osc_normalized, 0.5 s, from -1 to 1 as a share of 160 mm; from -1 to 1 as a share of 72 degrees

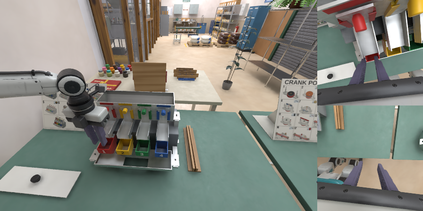R 320 -334 1094, 0 0 -100, 0 -100 0, 49. L 406 306 968, 0 0 -100, 0 -100 0, 28. Base. Head 11 37. Camera 155 17 1376, 78 15 -60, 19 -98 0

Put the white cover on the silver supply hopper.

[0.004, 0.003, -0.002, 0.000, 0.000, 0.000, 0.23, -0.003, 0.008, 0.000, 0.000, 0.000, 0.000, 0.57, 0.000, 0.000, 0.098, 0.000, 0.000]
